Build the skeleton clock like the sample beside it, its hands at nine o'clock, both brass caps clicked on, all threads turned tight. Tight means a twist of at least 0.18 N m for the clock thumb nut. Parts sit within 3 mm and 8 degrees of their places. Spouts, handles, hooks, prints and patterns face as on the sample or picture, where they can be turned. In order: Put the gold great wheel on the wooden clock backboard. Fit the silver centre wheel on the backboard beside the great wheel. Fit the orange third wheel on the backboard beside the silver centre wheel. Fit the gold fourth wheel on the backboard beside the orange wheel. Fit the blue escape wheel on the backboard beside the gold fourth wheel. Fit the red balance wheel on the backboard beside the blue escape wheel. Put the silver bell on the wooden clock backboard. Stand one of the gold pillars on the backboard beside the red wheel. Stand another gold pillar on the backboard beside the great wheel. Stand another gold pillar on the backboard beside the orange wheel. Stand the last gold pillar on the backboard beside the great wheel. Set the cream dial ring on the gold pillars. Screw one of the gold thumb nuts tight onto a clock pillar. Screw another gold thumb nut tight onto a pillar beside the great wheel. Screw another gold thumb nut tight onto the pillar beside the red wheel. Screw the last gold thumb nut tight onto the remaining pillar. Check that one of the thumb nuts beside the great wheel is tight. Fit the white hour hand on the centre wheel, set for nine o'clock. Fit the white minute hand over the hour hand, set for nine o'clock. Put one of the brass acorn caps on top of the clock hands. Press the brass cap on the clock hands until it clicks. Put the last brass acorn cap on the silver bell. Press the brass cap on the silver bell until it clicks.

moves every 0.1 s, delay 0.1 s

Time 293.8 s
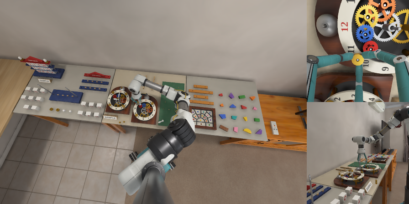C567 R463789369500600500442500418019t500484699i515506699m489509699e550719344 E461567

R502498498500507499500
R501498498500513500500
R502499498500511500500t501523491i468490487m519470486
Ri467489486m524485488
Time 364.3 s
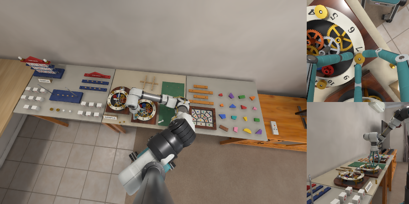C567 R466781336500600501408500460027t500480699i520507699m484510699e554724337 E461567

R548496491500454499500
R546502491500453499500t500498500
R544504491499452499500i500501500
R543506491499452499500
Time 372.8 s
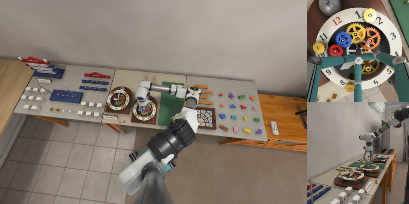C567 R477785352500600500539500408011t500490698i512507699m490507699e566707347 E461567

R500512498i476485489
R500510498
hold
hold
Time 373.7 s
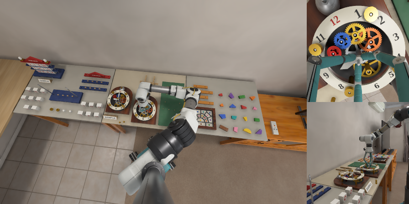C567 R477788351500600500539500408014t500489699i513507700m489507700e565708346 E461567

R518473496500495500500t500498499i501501499m499501499
R535479494500491500500t500492500i506503500m494503500
R550490494500487500500t500492500i505503500m494503500
R556499493500485500500t500493501
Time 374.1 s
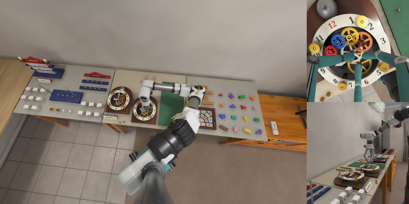C567 R485780351500600501545500411022t500484698i516509699m485509699e572702347 E461567

R558506492500484499500m497501500
R558510492500483500500
R558511492499482500500
R559511493499481500500
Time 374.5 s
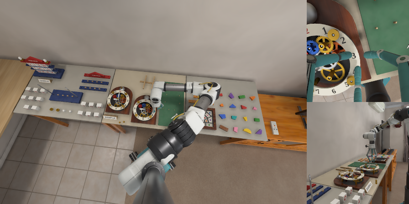C567 R508783348500600501565500424029t500479699i518510699m481510699e592681342 E461567

R558511493500482500500
R558511492500482500500
R558512492500482500500
R558512492500482500500
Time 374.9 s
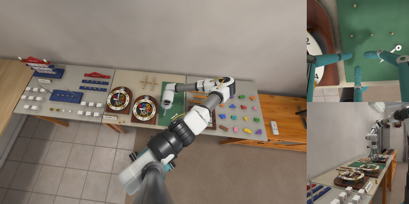C567 R527787346500600500579500438029t500479699i518510699m481510699e599666339 E461567

R557514493500484500500
R554515493500485500500
R545516494500488500500
R533515495500491499500
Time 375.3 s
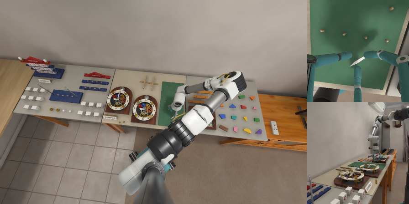C567 R547793344500600500590500456029t500479699i518510699m481510699e601651337 E461567

R519510497500495499500
hold
hold
hold
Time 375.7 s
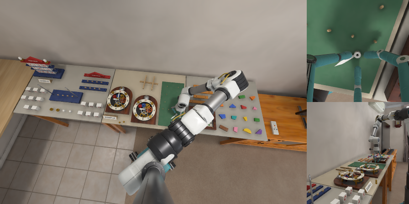C567 R554796344500600500592500461029t500479699i518510699m481510699e601648336 E461567

hold
hold
R498499498
hold
hold
R499499498
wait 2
R500510498
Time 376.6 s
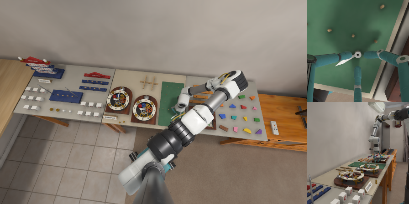C567 R553796343500600500592500461029t500479699i518510699m481510699e601649336 E461567

R500521497
R500524497
R500519498
R499510498
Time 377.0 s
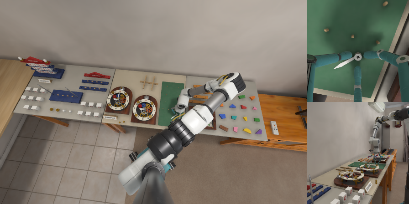C567 R553802343500600500592500461029t500479699i518510699m481510699e601654337 E461567

R499504498500500500500
hold
hold
hold
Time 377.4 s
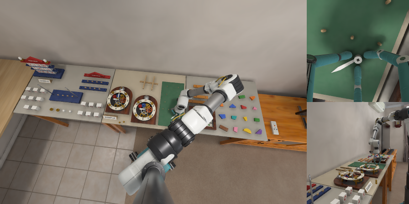C567 R553805343500600500592500461029t500479699i518510699m481510699e601657337 E461567

Rt500504500i497498500m504498500
hold
Rt500504500i497498500
Rt500504500i497498500m504498500
Rt500504500i497498500
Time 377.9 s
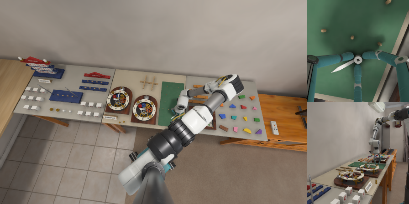C567 R553805343500600500592500461020t500484699i515508699m486508699e601657337 E461567

Rt500504500i497498500m503498500
Rt500504500i496498500m503498500
Rt500504500m504498500
Rt500501500i499499500m501499500
Rt500504498i494496497m506496497
Rt500505498i493496497m507496497
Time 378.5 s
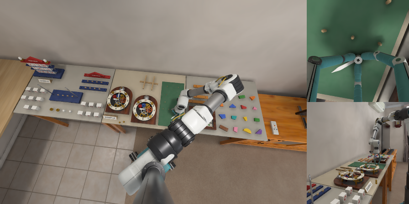C567 R553805343500600500592500461013t500488699i512507699m489506699e601657337 E461567

Rt500506498i492496497
Ri493496498
hold
Rm507496498
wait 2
R499491499500503500500t500506498i492495497m508496497
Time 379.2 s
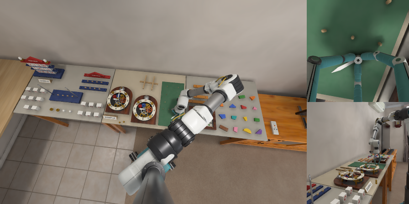C567 R553805343500600500592500461013t500488699i512507699m489506699e601657337 E461567

R496482499500507500500t500507498i491495497m509495497
R484472500500518500500
R470467501500529500500
R456467503500539500500
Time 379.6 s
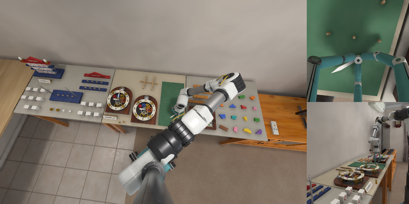C567 R548797344500600500583500444013t500488699i512507699m489506699e601653337 E461567

R447470504500546500500
R442475504500549500500
R442479505500551500500
R443482505500551500500
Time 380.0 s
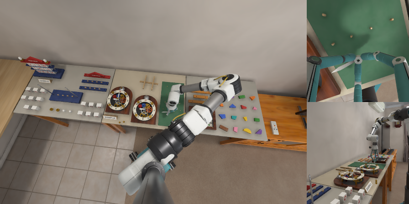C567 R529787346500600500538500407013t500488699i512507699m489506699e600662338 E461567

R443484505500552500500
R443484504501552500500
R443484505501552500500
R442484505501551500500e466549512
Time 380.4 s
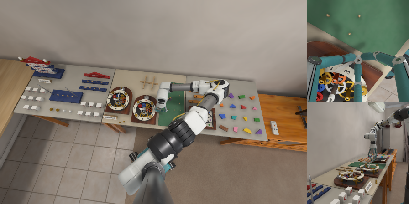C567 R509782348500600500475500403013t500488699i512507699m489506699e592681341 E461567

R441484505500551500500
R438486505500550500500
R439490505500547500500
R450498504501538500500
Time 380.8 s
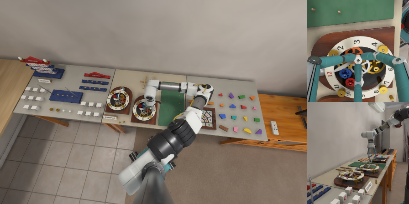C567 R487777350500600500423500436013t500488699i512507699m489506699e575699346 E461567

R465505502501528500500
R480506500501517500500
R490504499501509500500
hold
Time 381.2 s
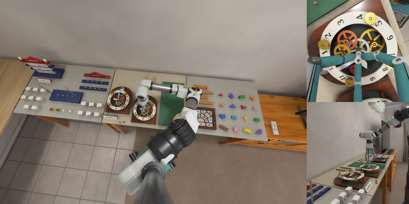C567 R478779351501600500409501459013t500488699i512507699m489506699e566707346 E461567

R499500499500501501500
hold
R500499499
hold
